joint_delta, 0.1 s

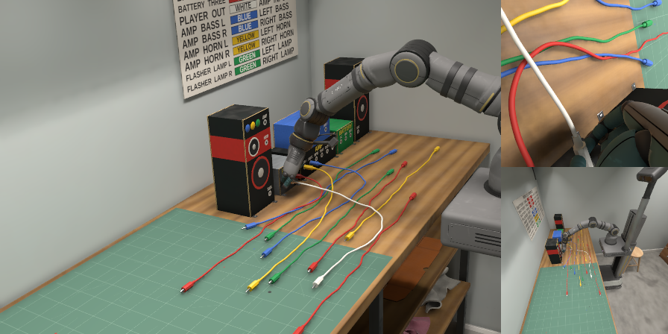R joints -5 59 -12 67 -136 -41 44, 646 11 29, 47 -34 -82, -2 92 -39, 1, tips 17 30 89, 15 49 92, 5 37 53. Torso joints 547. Base. Camera -164 1314 664, 54 -76 -35, -83 -56 -7

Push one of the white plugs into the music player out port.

R500493500510503505496501t500498500i500501500m500500500 B500500500
